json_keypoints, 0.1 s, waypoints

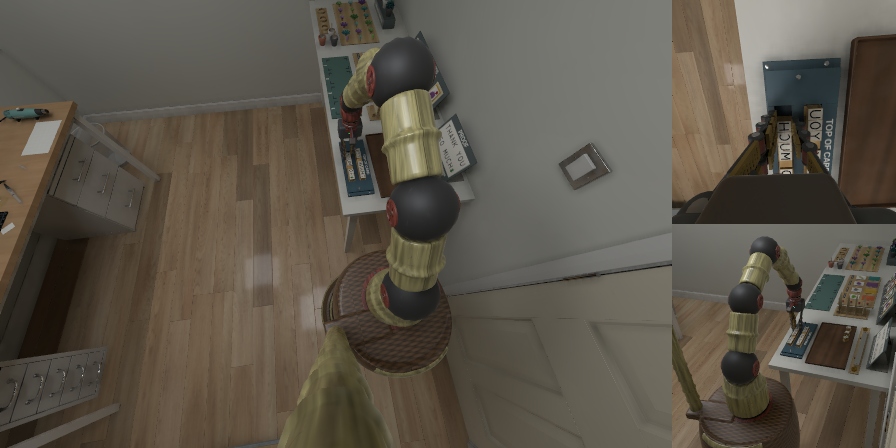R 673 -41 40, 1 0 -100, -12 -99 0, 21. Base. Camera 34 178 869, 35 -9 -93, -25 -97 0
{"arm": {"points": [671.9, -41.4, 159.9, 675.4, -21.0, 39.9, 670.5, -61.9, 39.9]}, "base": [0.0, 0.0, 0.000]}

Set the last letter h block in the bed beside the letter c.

{"arm": {"points": [671.5, -41.7, 157.6, 675.8, -17.7, 37.3, 669.9, -68.7, 37.9]}, "base": [0.3, -0.2, 0.001]}
